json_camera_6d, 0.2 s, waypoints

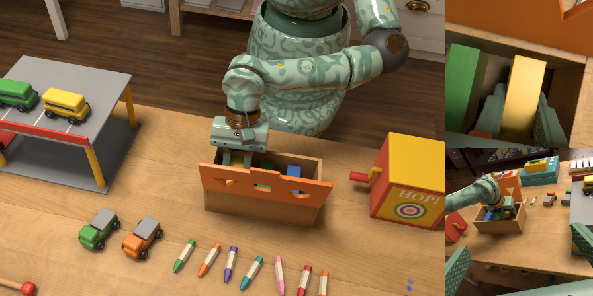R -123 -450 908, 16 95 -28, -99 16 -4, 110. L 28 57 875, -8 88 46, -99 -14 10, 28. Camera 780, 2 -64 -77
{"right": {"position": [-0.123, -0.450, 0.908], "rotation": [-0.006, -0.282, -0.959, -0.987, 0.157, -0.040], "gripper": 0.110}, "left": {"position": [0.028, 0.057, 0.875], "rotation": [-0.153, 0.450, -0.880, -0.985, -0.139, 0.100], "gripper": 0.028}}

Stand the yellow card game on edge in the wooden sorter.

{"right": {"position": [-0.123, -0.450, 0.908], "rotation": [-0.006, -0.282, -0.959, -0.987, 0.157, -0.040], "gripper": 0.110}, "left": {"position": [0.028, 0.058, 0.876], "rotation": [-0.153, 0.448, -0.881, -0.985, -0.140, 0.099], "gripper": 0.026}}
